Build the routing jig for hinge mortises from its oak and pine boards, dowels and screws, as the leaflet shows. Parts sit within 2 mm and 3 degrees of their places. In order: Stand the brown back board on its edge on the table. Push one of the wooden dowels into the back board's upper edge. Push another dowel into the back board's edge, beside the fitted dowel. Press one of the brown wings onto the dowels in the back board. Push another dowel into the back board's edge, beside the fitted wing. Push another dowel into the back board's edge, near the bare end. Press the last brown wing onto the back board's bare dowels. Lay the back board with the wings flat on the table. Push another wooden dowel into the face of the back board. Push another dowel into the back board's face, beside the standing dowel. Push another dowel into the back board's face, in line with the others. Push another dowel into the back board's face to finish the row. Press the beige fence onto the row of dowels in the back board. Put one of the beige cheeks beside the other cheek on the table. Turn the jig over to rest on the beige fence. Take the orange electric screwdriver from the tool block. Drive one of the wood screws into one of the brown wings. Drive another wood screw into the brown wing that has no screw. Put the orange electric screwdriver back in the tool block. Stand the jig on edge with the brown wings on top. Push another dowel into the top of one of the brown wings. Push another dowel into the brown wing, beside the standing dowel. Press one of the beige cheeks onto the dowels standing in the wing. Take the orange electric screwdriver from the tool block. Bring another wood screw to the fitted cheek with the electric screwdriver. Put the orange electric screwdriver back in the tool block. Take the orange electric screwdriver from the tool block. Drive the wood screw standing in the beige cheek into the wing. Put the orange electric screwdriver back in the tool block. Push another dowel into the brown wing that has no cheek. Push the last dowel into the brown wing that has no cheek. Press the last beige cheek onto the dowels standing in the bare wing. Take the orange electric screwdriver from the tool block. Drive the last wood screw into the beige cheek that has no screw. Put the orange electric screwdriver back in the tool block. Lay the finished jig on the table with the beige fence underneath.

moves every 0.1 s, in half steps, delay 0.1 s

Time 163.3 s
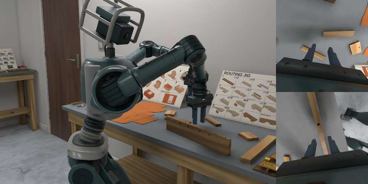C513 R571612591499600500416499446038e549521529 L577602658500600501446499584040e514533697

R500474500e498470502 L500474500e500474500
R500458500e498456500 L500456500e500460500
R498450500e498454498 L500448500e498454500
R500448500e498454498 L500448500e498454500
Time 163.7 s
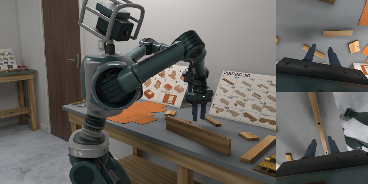C513 R571608591499600500416499446038e548516529 L577598658500600501446499584040e514528697

R500456500e500458498 L500458500e500458500
R500470500e502462502 L500470500e502462500
R500488500e502478504 Le502478500
Re502494502
